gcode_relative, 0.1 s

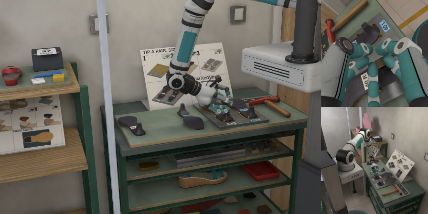R 425 55 99, -27 -82 -50, 13 48 -87, 23, tips 0 -17 145, 17 -6 144, 14 15 145, -14 15 145, -16 -5 144. Base. Camera -843 1060 665, 83 -45 -34, -49 -87 -3

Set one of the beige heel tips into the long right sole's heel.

G91 G1 X0.0 Y0.0 Z0.0 A0.0 B0.0 C0.0 S8.0
